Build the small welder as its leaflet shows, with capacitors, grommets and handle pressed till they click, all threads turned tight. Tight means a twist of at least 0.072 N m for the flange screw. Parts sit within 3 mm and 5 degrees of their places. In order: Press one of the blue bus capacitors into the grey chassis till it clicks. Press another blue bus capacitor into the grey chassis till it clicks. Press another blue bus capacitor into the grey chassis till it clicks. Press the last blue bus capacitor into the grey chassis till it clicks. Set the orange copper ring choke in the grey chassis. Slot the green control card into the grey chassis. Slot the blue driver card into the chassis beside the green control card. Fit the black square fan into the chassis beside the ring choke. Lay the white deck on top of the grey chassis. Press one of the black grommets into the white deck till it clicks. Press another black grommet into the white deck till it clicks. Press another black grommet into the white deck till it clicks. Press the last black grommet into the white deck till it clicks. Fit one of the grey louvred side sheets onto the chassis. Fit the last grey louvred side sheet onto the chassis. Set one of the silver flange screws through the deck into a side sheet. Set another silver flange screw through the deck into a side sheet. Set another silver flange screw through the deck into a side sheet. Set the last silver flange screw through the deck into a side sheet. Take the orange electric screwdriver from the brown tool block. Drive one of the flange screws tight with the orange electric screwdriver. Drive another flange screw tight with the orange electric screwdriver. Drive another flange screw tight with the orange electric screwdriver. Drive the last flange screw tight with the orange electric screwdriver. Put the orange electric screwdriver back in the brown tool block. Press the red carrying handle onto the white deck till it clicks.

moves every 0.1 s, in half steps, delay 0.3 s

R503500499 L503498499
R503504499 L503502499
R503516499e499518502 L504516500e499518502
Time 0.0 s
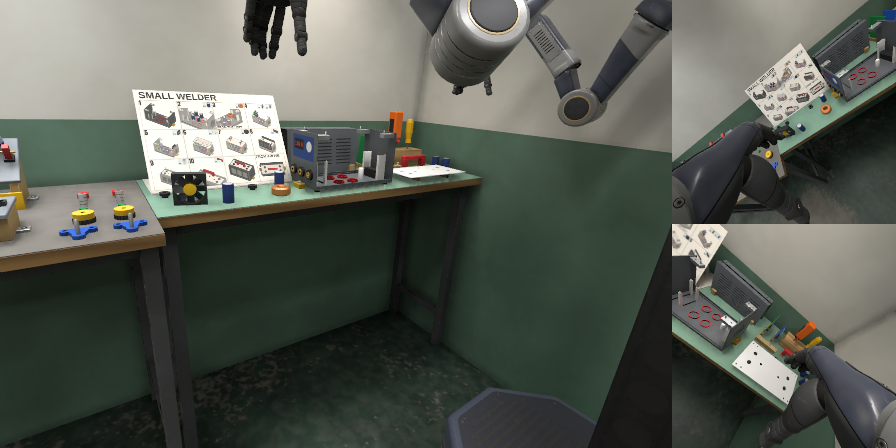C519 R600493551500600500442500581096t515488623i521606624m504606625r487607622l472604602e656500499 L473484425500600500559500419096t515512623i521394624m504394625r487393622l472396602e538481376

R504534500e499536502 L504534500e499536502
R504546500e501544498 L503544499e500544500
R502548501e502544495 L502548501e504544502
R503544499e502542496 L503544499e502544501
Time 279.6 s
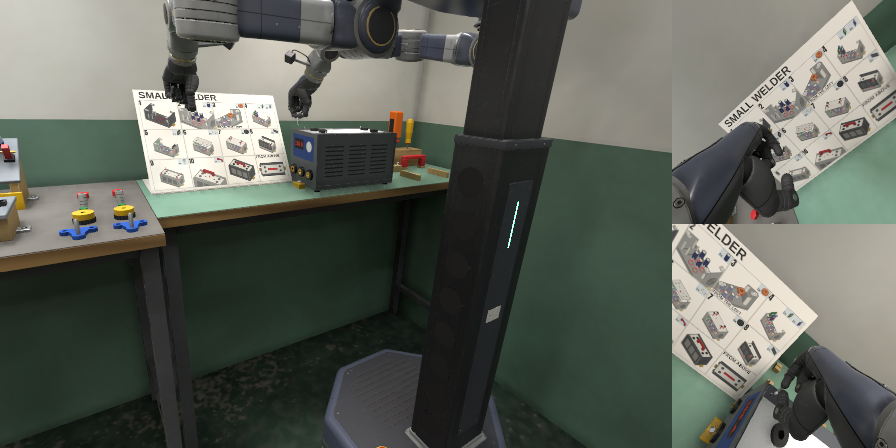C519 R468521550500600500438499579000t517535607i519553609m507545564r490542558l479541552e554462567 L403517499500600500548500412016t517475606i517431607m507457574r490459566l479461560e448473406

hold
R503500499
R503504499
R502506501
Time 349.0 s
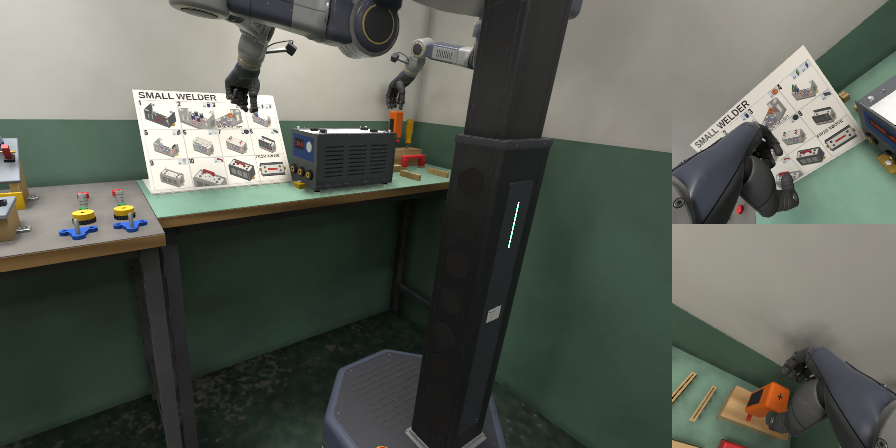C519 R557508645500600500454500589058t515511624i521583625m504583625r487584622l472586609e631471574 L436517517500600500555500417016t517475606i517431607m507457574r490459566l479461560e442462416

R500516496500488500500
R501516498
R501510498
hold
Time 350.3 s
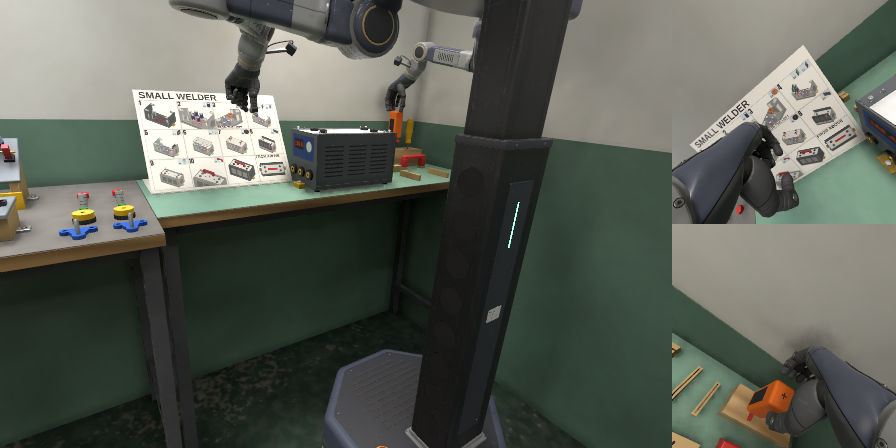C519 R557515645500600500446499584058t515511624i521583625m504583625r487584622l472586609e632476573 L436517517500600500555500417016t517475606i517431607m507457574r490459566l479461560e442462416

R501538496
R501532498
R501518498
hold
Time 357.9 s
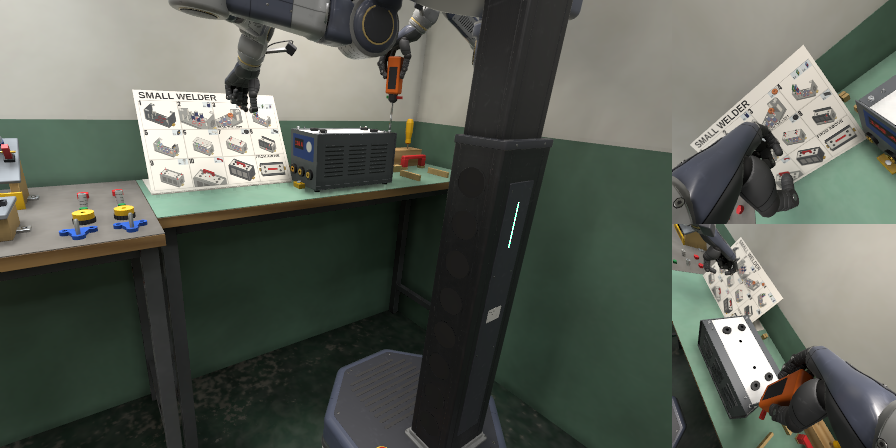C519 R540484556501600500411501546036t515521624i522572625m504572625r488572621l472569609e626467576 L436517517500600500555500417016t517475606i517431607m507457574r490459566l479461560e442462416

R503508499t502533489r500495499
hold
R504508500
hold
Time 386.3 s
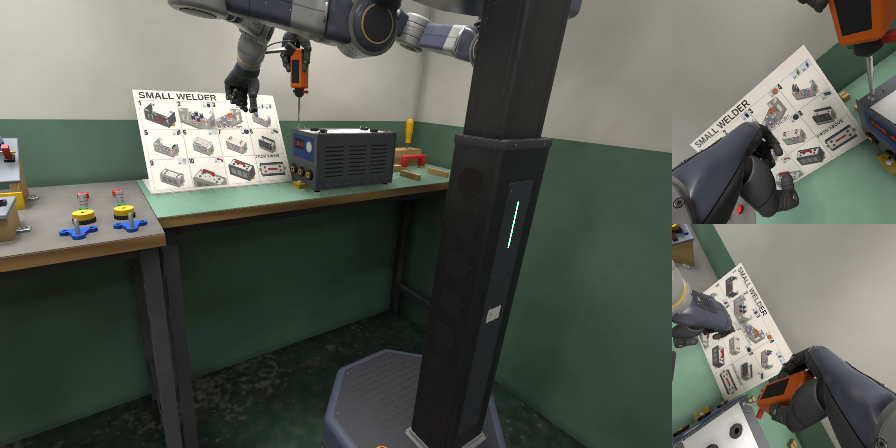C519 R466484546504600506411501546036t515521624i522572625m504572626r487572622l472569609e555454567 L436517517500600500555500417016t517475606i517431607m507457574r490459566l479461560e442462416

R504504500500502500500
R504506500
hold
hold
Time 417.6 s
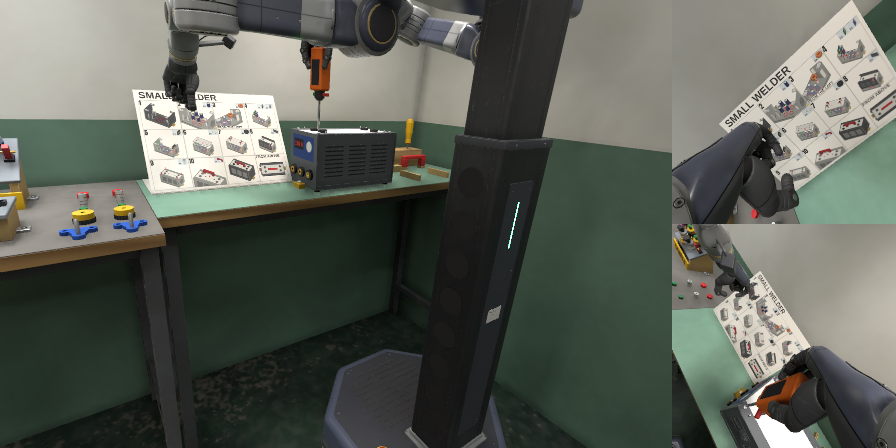C519 R483482519503600505414500551034t518523624i521571625m503573625r487571621l472569609e552450563 L403517499500600500548500412016t517475606i517431607m507457574r490459566l479461560e448470406

hold
hold
R506524502
hold
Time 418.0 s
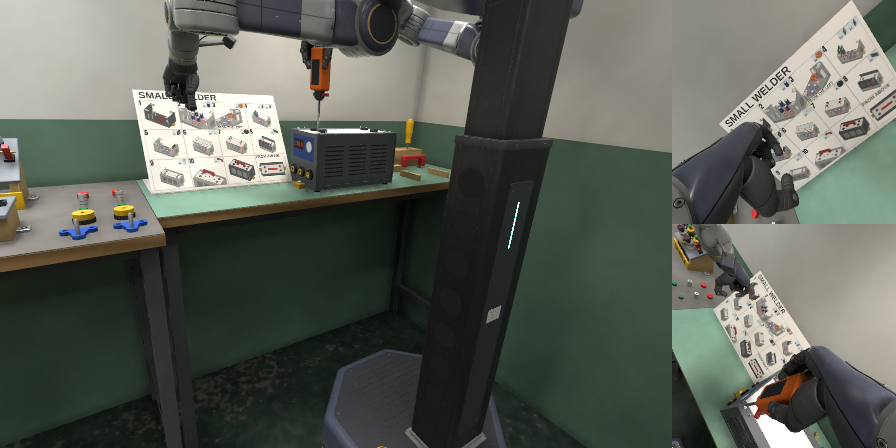C519 R483482519503600505414500551034t518523624i521571625m503573625r487571621l472569609e552450563 L403517499500600500548500412016t517475606i517431607m507457574r490459566l479461560e448470406

R506524502500502496500
hold
hold
hold
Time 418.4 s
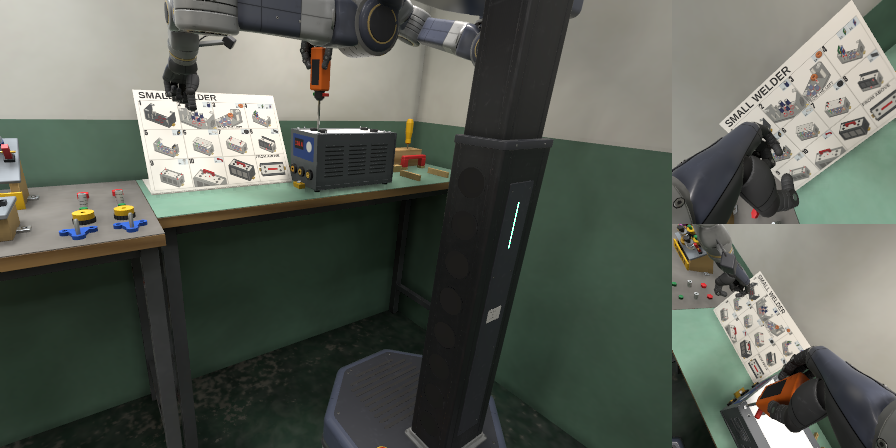C519 R483482519503600505414500551034t518523624i521571625m503573625r487571621l472569609e552450563 L403517499500600500548500412016t517475606i517431607m507457574r490459566l479461560e448470406

hold
hold
hold
hold
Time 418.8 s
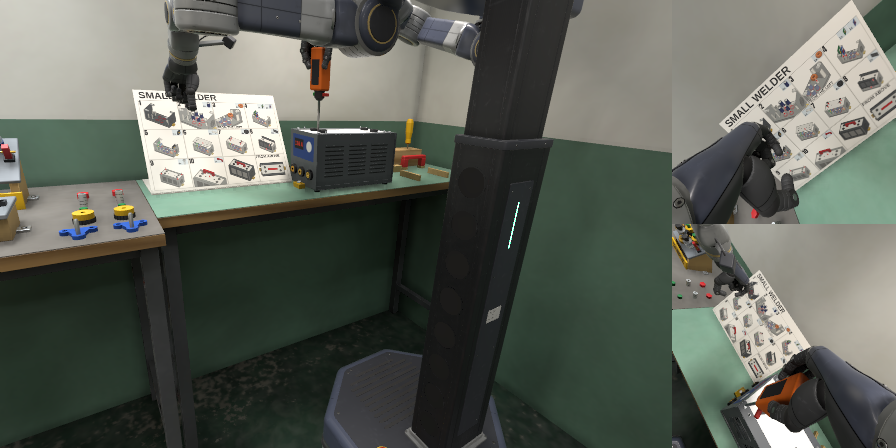C519 R483482519503600505414500551034t518523624i521571625m503573625r487571621l472569609e552450563 L403517499500600500548500412016t517475606i517431607m507457574r490459566l479461560e448470406

hold
hold
hold
hold
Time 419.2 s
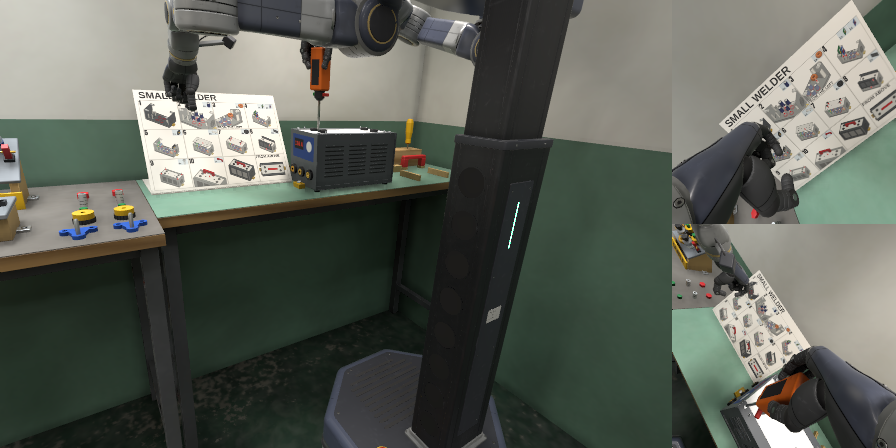C519 R483482519503600505414500551034t518523624i521571625m503573625r487571621l472569609e552450563 L403517499500600500548500412016t517475606i517431607m507457574r490459566l479461560e448470406

hold
hold
hold
hold
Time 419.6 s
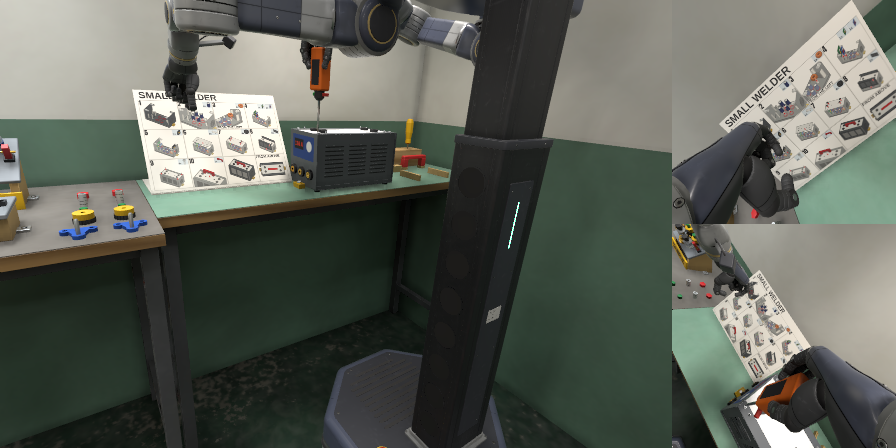C519 R483482519503600505414500551034t518523624i521571625m503573625r487571621l472569609e552450563 L403517499500600500548500412016t517475606i517431607m507457574r490459566l479461560e448470406

hold
hold
hold
hold
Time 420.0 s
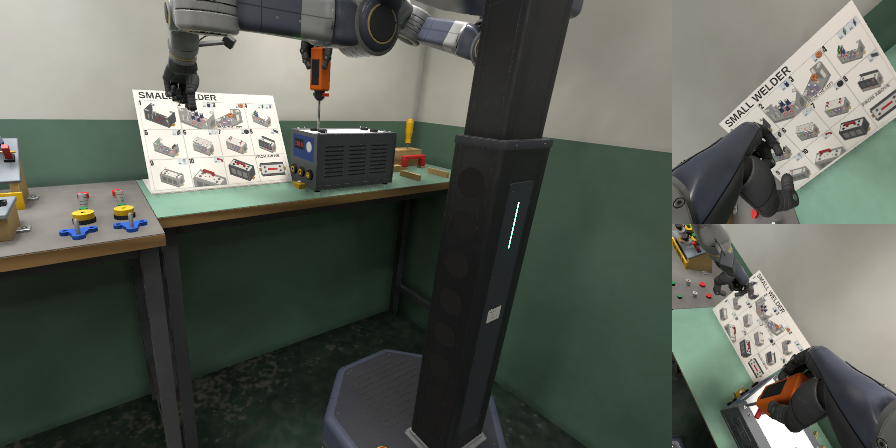C519 R483482519503600505414500551034t518523624i521571625m503573625r487571621l472569609e552450563 L403517499500600500548500412016t517475606i517431607m507457574r490459566l479461560e448470406

hold
hold
hold
hold
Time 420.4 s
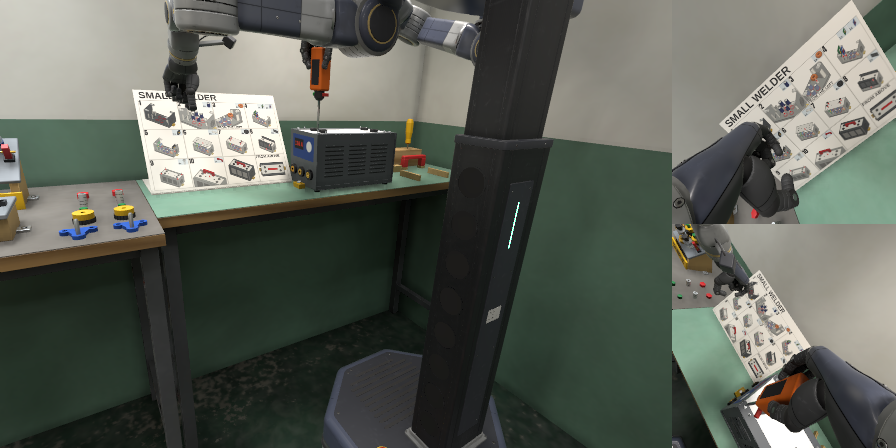C519 R483482519503600505414500551034t518523624i521571625m503573625r487571621l472569609e552450563 L403517499500600500548500412016t517475606i517431607m507457574r490459566l479461560e448470406

hold
R506518502
R506514502
hold
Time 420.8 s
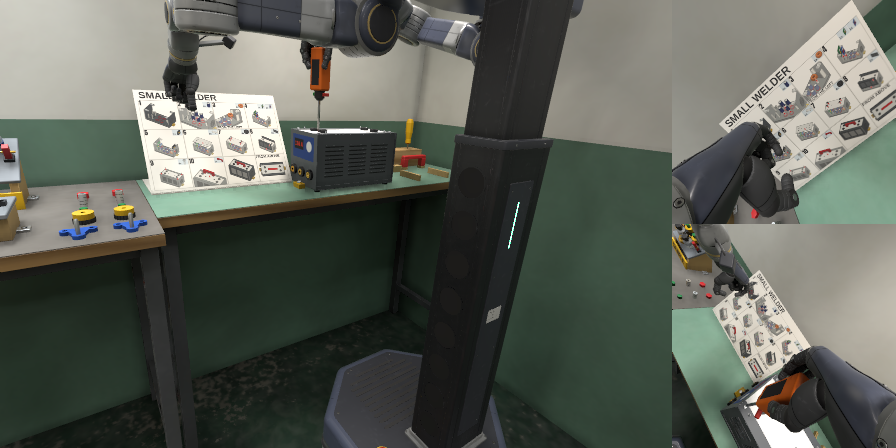C519 R483482519503600505414500551034t518523624i521571625m503573625r487571621l472569609e552450563 L403517499500600500548500412016t517475606i517431607m507457574r490459566l479461560e448470406

R506518502
hold
R506518502501502498500
hold
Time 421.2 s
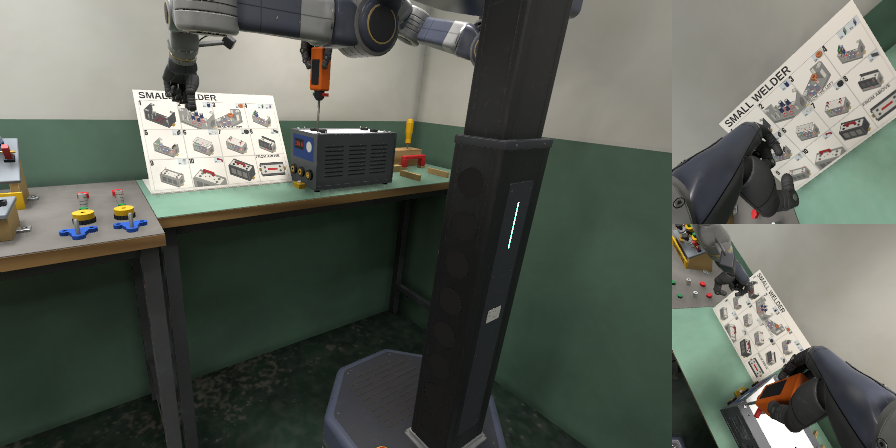C519 R483482519503600505414501551034t518523624i521571625m503573625r487571621l472569609e552450563 L403517499500600500548500412016t517475606i517431607m507457574r490459566l479461560e448470406

hold
hold
hold
hold
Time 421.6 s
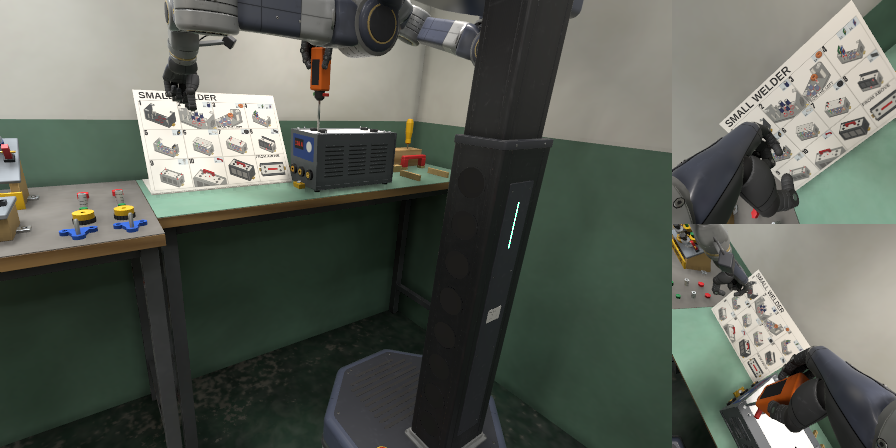C519 R483482519503600505415500552034t518523624i521571625m503573625r487571621l472569609e552449563 L403517499500600500548500412016t517475606i517431607m507457574r490459566l479461560e448470406

hold
hold
hold
hold
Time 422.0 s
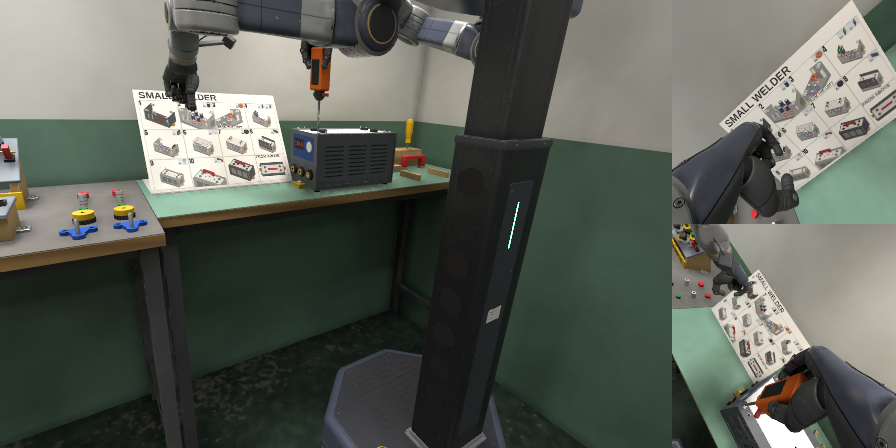C519 R483482519503600505415500552034t518523624i521571625m503573625r487571621l472569609e552449563 L403517499500600500548500412016t517475606i517431607m507457574r490459566l479461560e448470406

hold
hold
hold
R506518502499502497500
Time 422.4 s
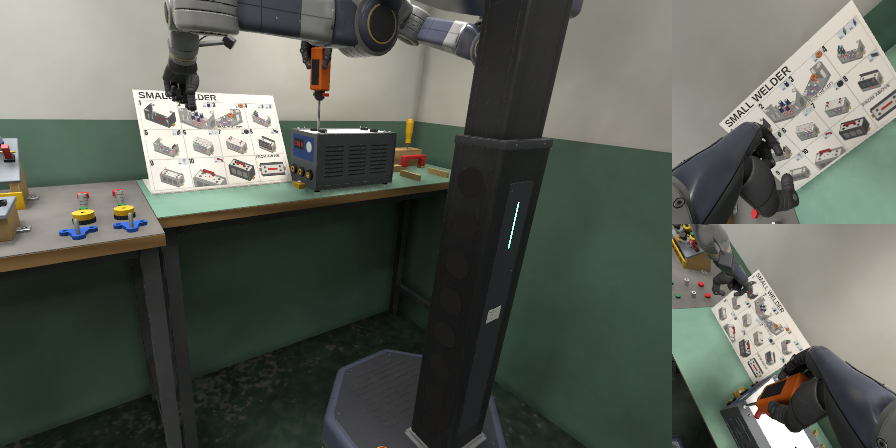C519 R483482519503600505415500552034t518523624i521571625m503573625r487571621l472569609e552449563 L403517499500600500548500412016t517475606i517431607m507457574r490459566l479461560e448470406

hold
hold
hold
hold
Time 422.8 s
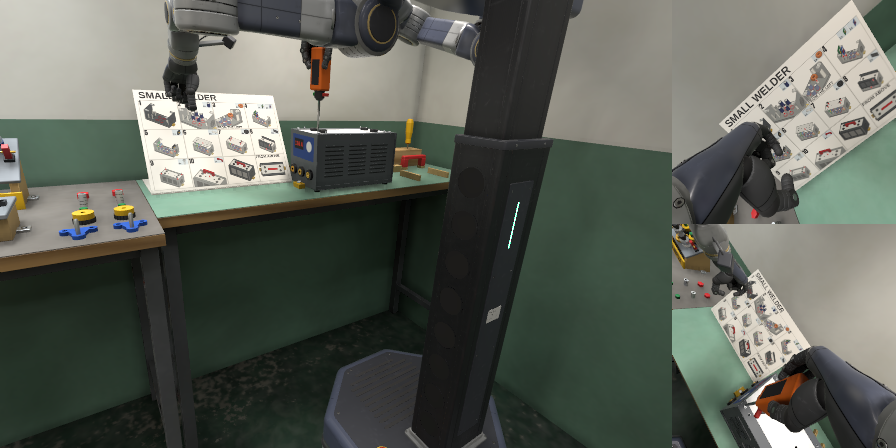C519 R483482519503600505415500553034t518523624i521571625m503573625r487571621l472569609e552449563 L403517499500600500548500412016t517475606i517431607m507457574r490459566l479461560e448470406

hold
hold
hold
hold
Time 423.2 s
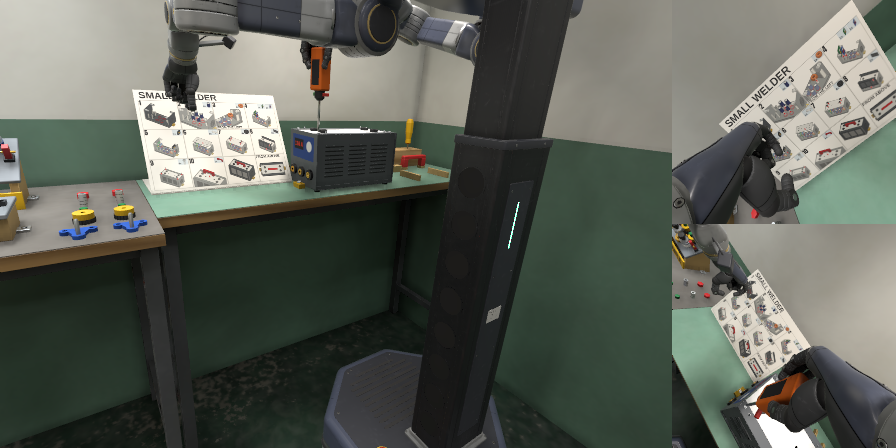C519 R483482519503600505415500553034t518523624i521571625m503573625r487571621l472569609e551449563 L403517499500600500548500412016t517475606i517431607m507457574r490459566l479461560e448470406

R506520502
hold
hold
hold
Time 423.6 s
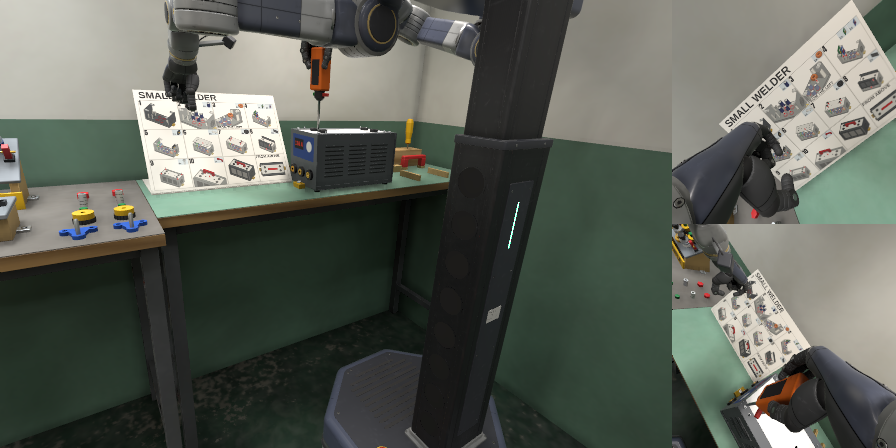C519 R483482519503600505415500553034t518523624i521571625m503573625r487571621l472569609e551449563 L403517499500600500548500412016t517475606i517431607m507457574r490459566l479461560e448470406

hold
R505520504499502497500
hold
hold
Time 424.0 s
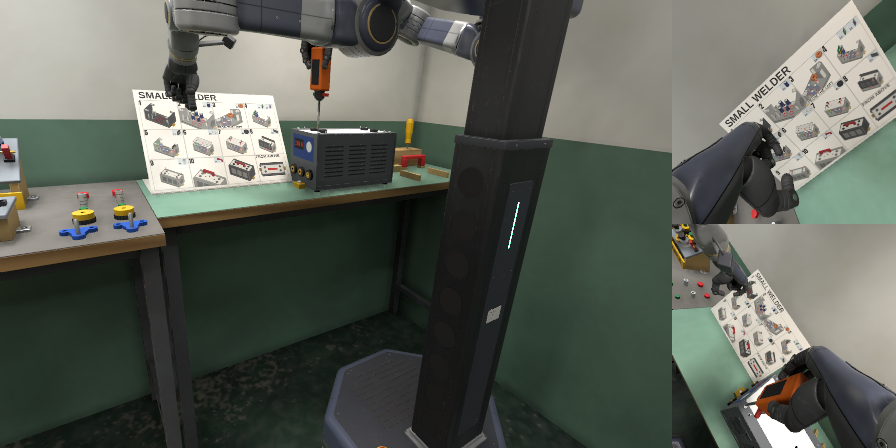C519 R483482519503600505415500553034t518523624i521571625m503573625r487571621l472569609e551449563 L403517499500600500548500412016t517475606i517431607m507457574r490459566l479461560e448470406

hold
R506520502
hold
hold
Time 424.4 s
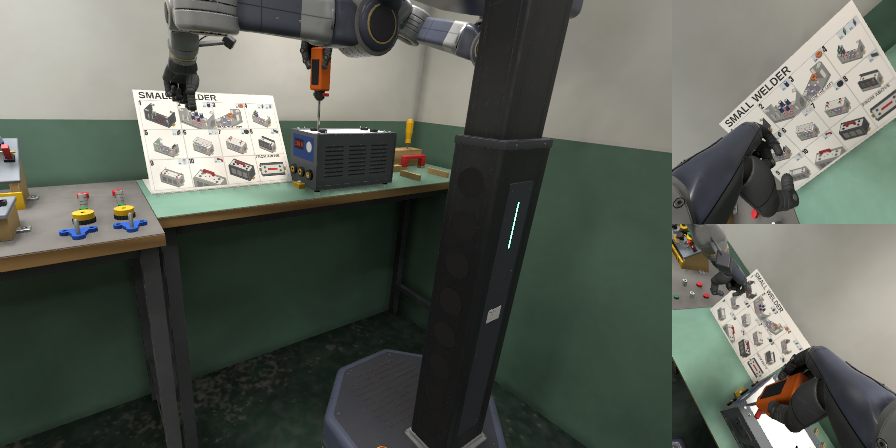C519 R483482519503600504415500553034t518523624i521571625m503573625r487571621l472569609e551450563 L403517499500600500548500412016t517475606i517431607m507457574r490459566l479461560e448470406

hold
hold
R506520502501502496500
Re500500500
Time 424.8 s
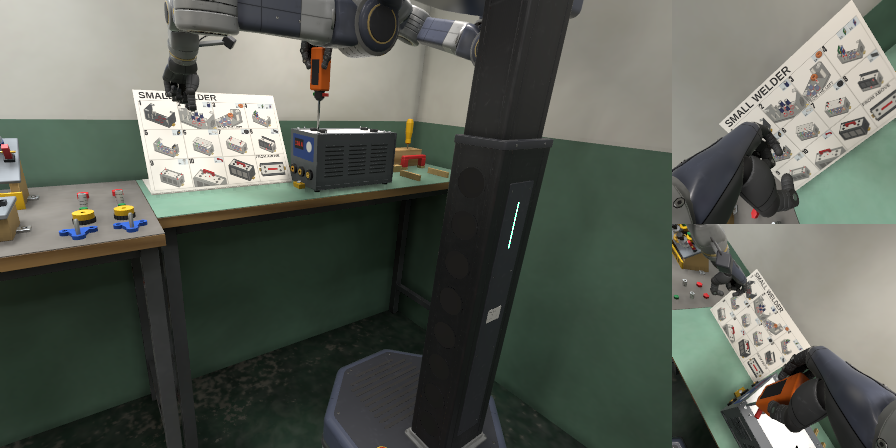C519 R483482519503600504415500553034t518523624i521571625m503573625r487571621l472569609e551450563 L403517499500600500548500412016t517475606i517431607m507457574r490459566l479461560e448470406

hold
R505520504499500497500
hold
hold
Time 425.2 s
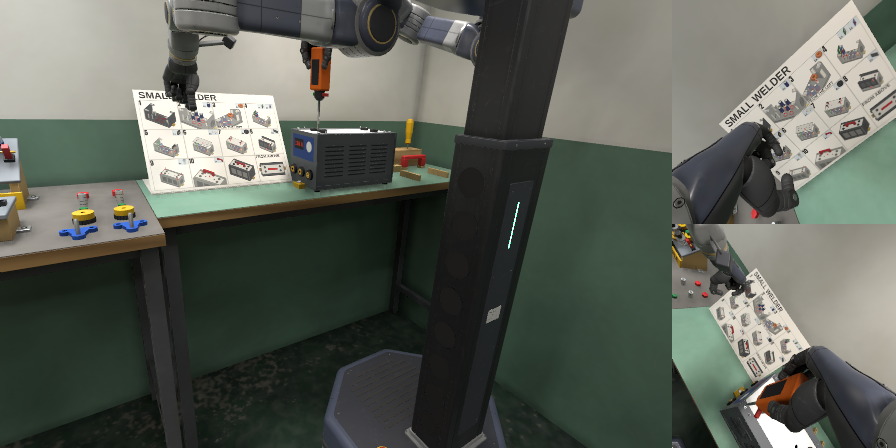C519 R483482519503600505416500554034t518523624i521571625m503573625r487571621l472569609e551448562 L403517499500600500548500412016t517475606i517431607m507457574r490459566l479461560e448470406

hold
R506522502
hold
hold
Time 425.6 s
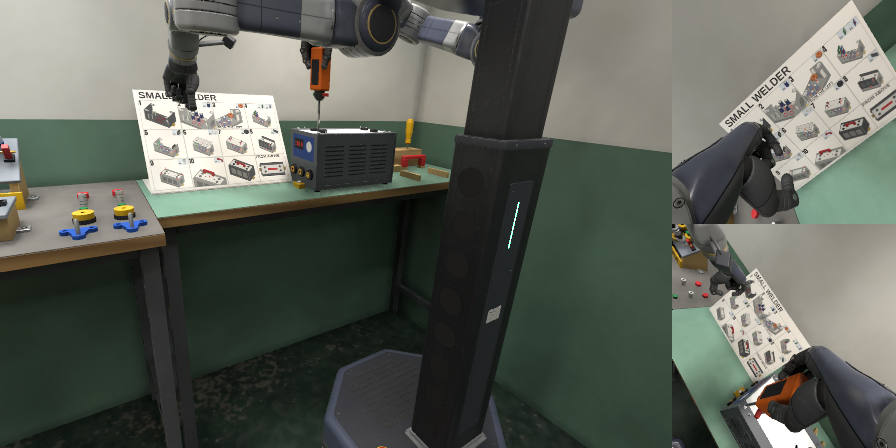C519 R483482519503600505416500554034t518523624i521571625m503573625r487571621l472569609e552449562 L403517499500600500548500412016t517475606i517431607m507457574r490459566l479461560e448470406

R507522505499502497500
hold
hold
R506522502
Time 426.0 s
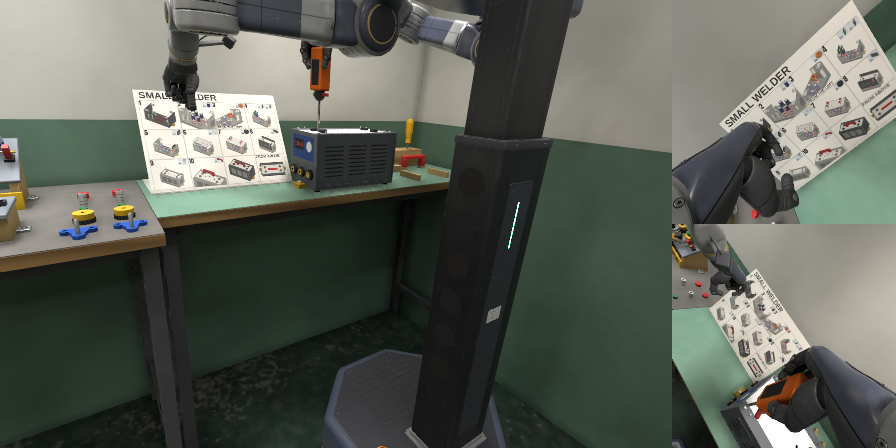C519 R483482519503600505416500554034t518523624i521571625m503573625r487571621l472569609e552449562 L403517499500600500548500412016t517475606i517431607m507457574r490459566l479461560e448470406

hold
hold
hold
hold
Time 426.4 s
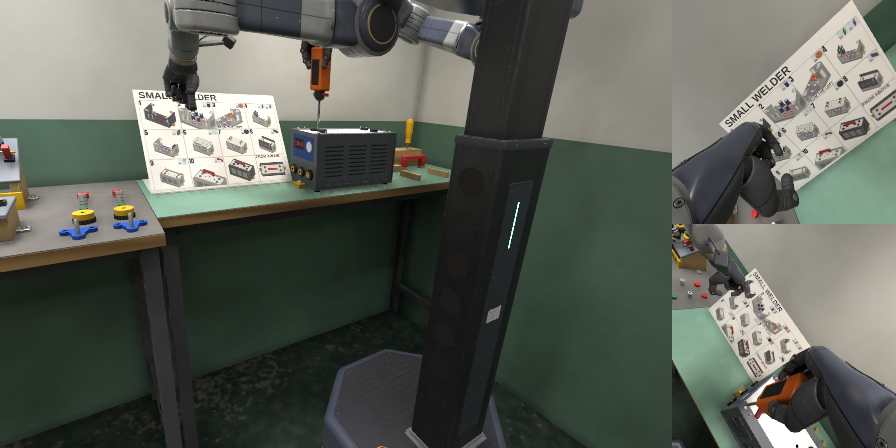C519 R483482519503600504416500555034t518523624i521571625m503573625r487571621l472569609e551449562 L403517499500600500548500412016t517475606i517431607m507457574r490459566l479461560e448470406

hold
hold
hold
R505522504500502496500
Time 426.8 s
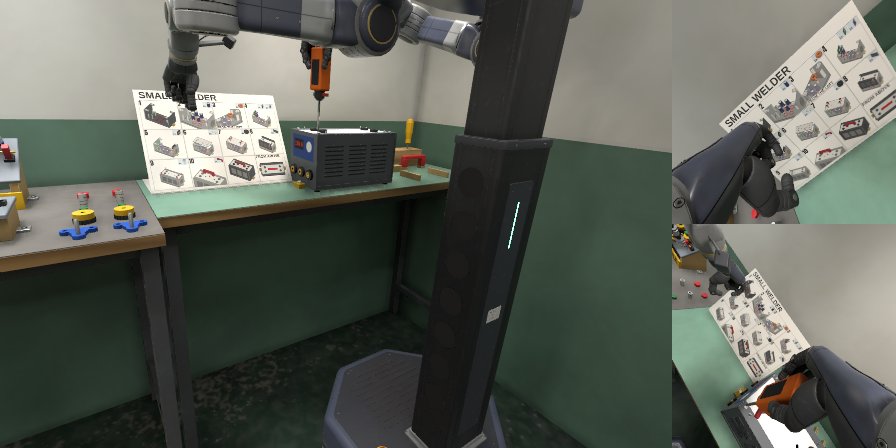C519 R483482519503600504416500555034t518523624i521571625m503573625r487571621l472569609e552449562 L403517499500600500548500412016t517475606i517431607m507457574r490459566l479461560e448470406

hold
hold
hold
hold
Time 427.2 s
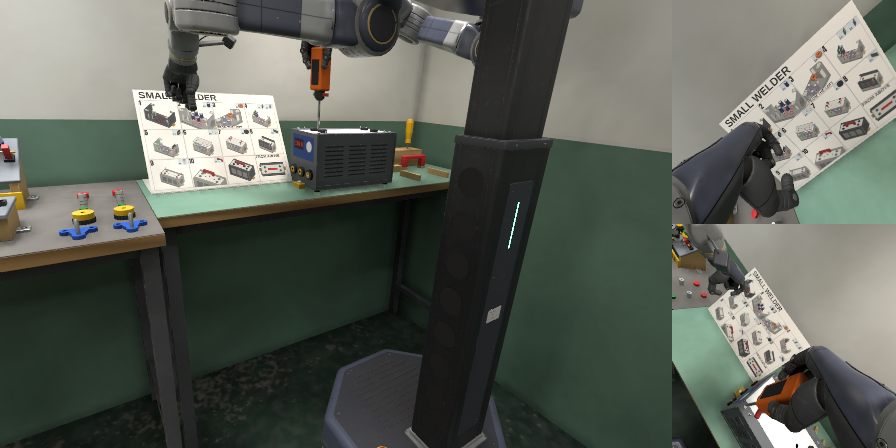C519 R483482519503600504417500555034t518523624i521571625m503573625r487571621l472569609e551449562 L403517499500600500548500412016t517475606i517431607m507457574r490459566l479461560e448470406

hold
hold
hold
hold
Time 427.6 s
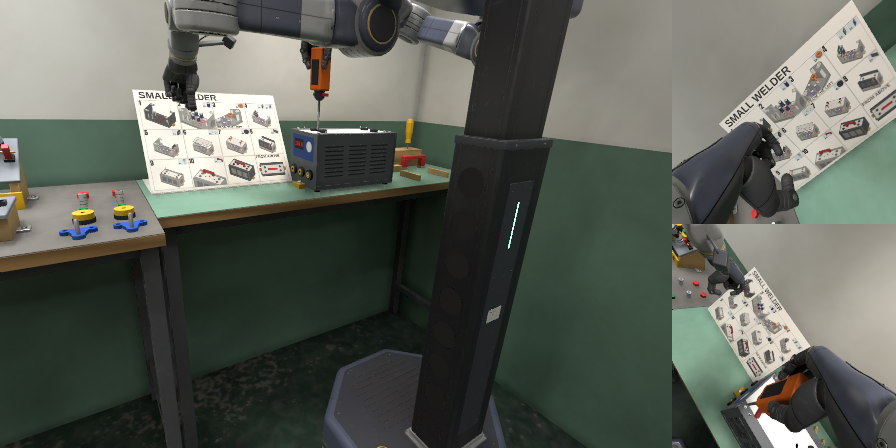C519 R483482519503600504417500555034t518523624i521571625m503573625r487571621l472569609e551449562 L403517499500600500548500412016t517475606i517431607m507457574r490459566l479461560e448470406

R506524502
hold
hold
hold
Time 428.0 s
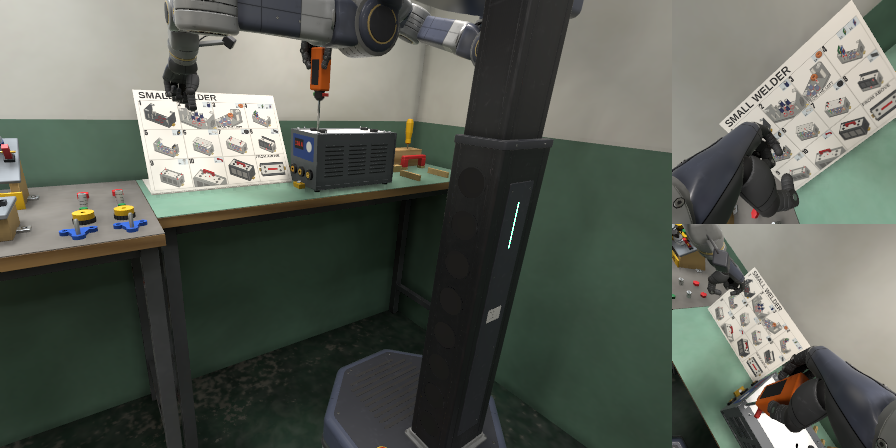C519 R483482519503600504417500555034t518523624i521571625m503573625r487571621l472569609e551449562 L403517499500600500548500412016t517475606i517431607m507457574r490459566l479461560e448470406

hold
hold
hold
hold
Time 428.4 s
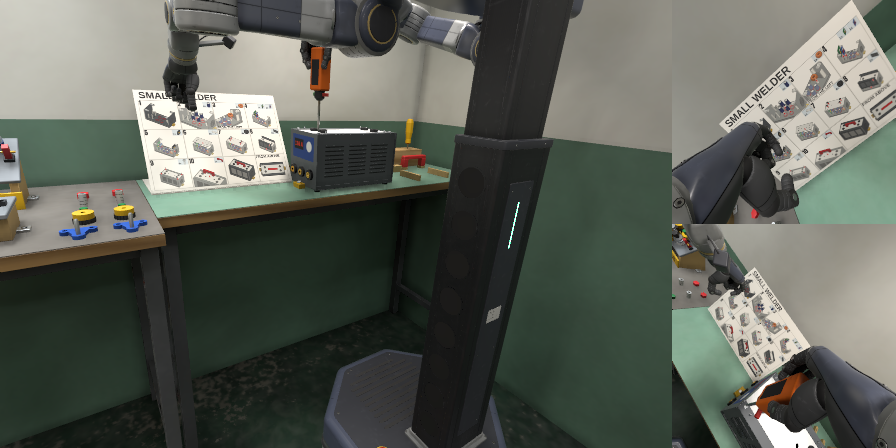C519 R483482519503600505417500555034t518523624i521571625m503573625r487571621l472569609e551449562 L403517499500600500548500412016t517475606i517431607m507457574r490459566l479461560e448470406

hold
hold
hold
hold
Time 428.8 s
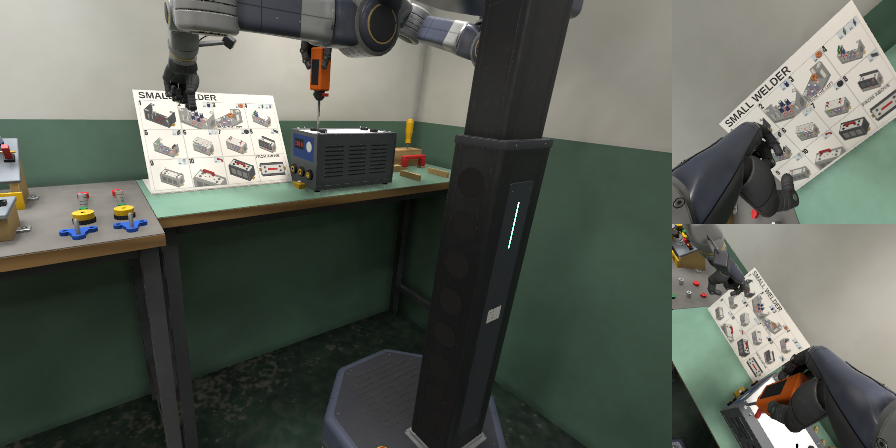C519 R483482519503600505417500555034t518523624i521571625m503573625r487571621l472569609e551449562 L403517499500600500548500412016t517475606i517431607m507457574r490459566l479461560e448470406

hold
hold
hold
hold
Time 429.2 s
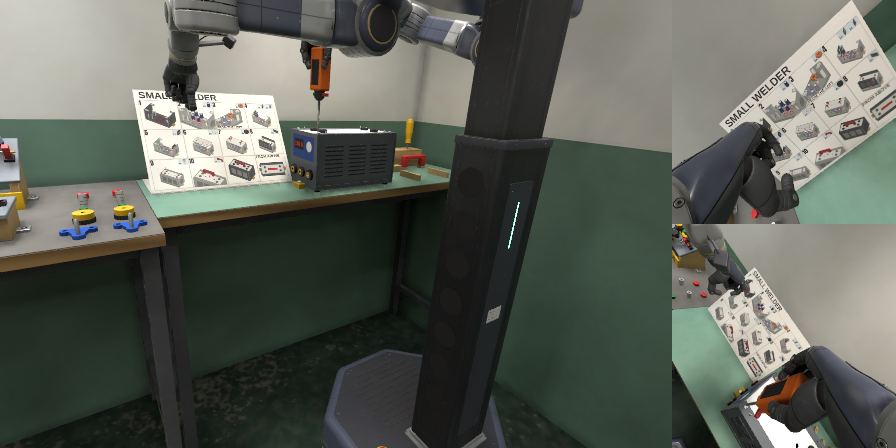C519 R483482519503600505417500555034t518523624i521571625m503573625r487571621l472569609e551449562 L403517499500600500548500412016t517475606i517431607m507457574r490459566l479461560e448470406

hold
hold
hold
hold
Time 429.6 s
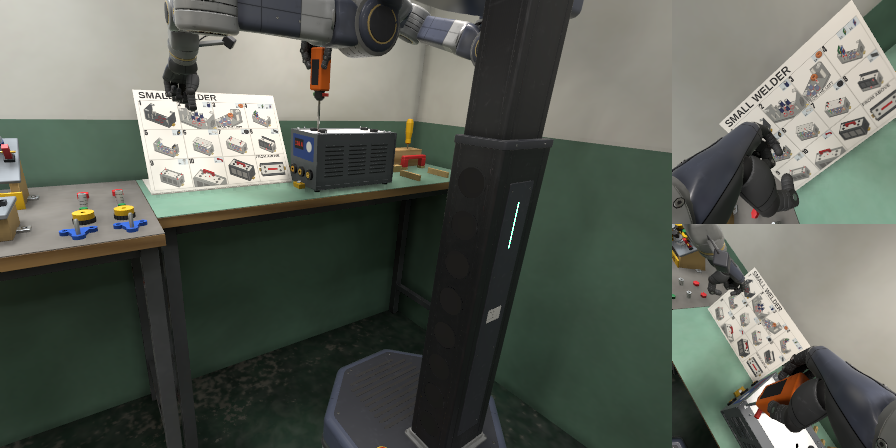C519 R483482519503600505417500555034t518523624i521571625m503573625r487571621l472569609e551449562 L403517499500600500548500412016t517475606i517431607m507457574r490459566l479461560e448470406

R507518505
R507512503
R506514502501502498500
R504516501
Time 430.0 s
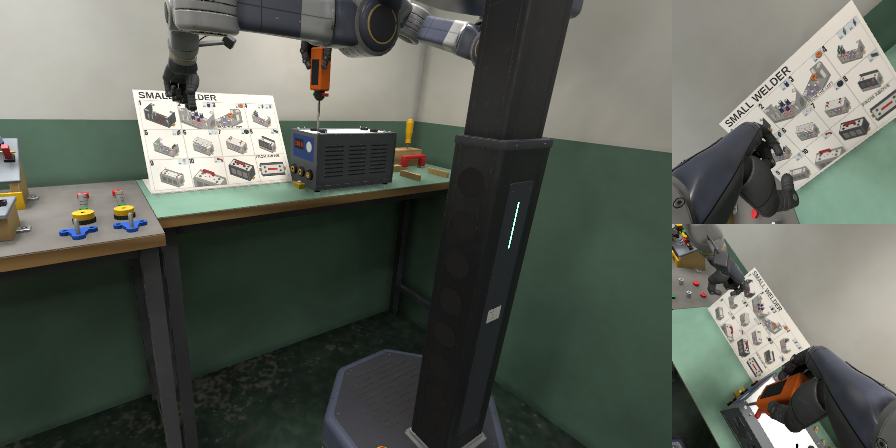C519 R483482519504600505417500555034t518523624i521571625m503573625r487571621l472569609e551448562 L403517499500600500548500412016t517475606i517431607m507457574r490459566l479461560e448470406

hold
R506516502499500497500
R506518502
hold
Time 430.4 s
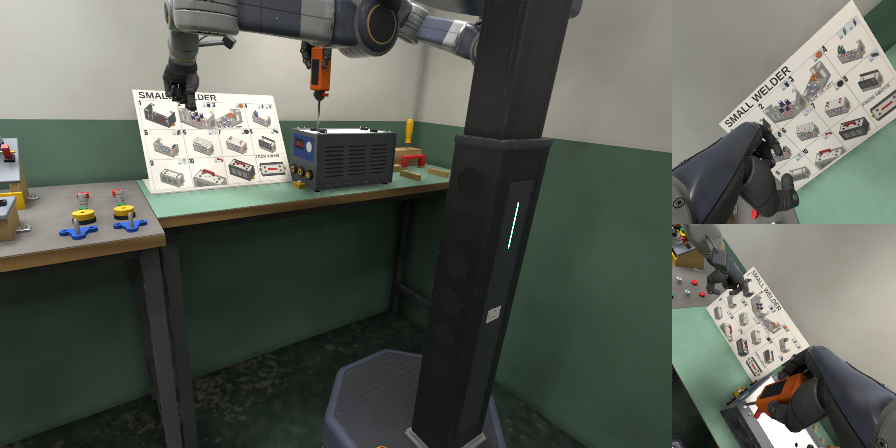C519 R483482519503600505417500556034t518523624i521571625m503573625r487571621l472569609e551448562 L403517499500600500548500412016t517475606i517431607m507457574r490459566l479461560e448470406

R502498501500500500500
hold
hold
hold
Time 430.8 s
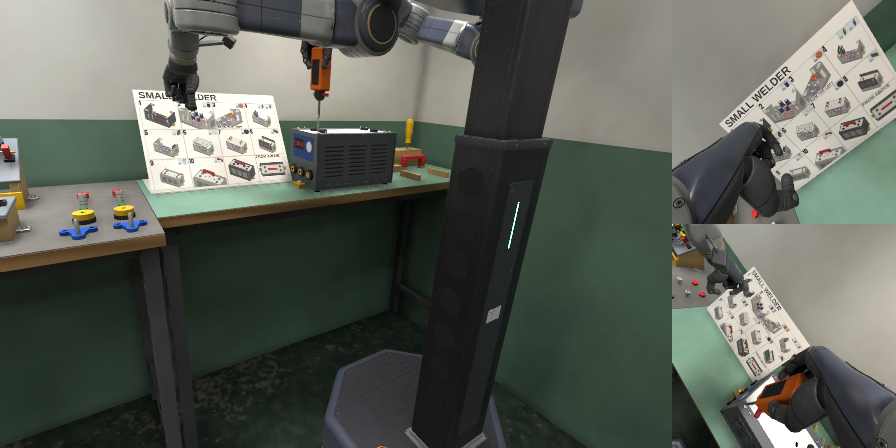C519 R483482519504600505417501556034t518523624i521571625m503573625r487571622l472569609e551448562 L403517499500600500548500412016t517475606i517431607m507457574r490459566l479461560e448470406

hold
hold
hold
R504494500500496500500
